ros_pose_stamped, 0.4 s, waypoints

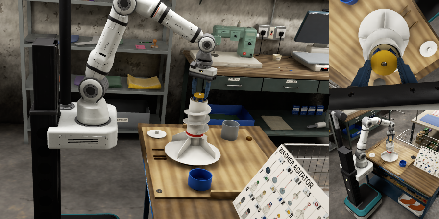R 519 -103 327, -1 0 -100, -79 61 1, 49. Base. Camera 88 -1752 917, 16 91 -37, 99 -13 9
pose: {position: {x: 0.5192, y: -0.1025, z: 0.3272}, orientation: {x: 0.441, y: -0.898, z: -0.003, w: 0.003}}
gripper: {position: 0.0493}
base: {forward: 0.0000, left: 0.0000, turn_left: 0.000}

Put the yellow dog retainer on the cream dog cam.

pose: {position: {x: 0.5188, y: -0.1032, z: 0.3182}, orientation: {x: 0.441, y: -0.898, z: -0.003, w: 0.002}}
gripper: {position: 0.0443}
base: {forward: 0.0001, left: 0.0000, turn_left: 0.000}
